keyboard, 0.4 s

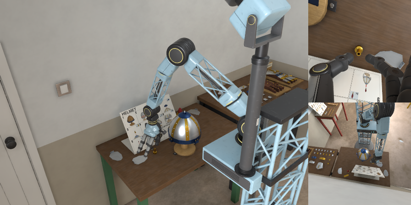R -65 1128 1435, 0 100 0, -64 0 -77, 27, tips 0 -27 176, 30 122 159, 0 24 178, -30 122 159. Base. Camera 1200, -3 49 87, 100 6 0

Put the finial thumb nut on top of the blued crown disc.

> a1 f17 w1
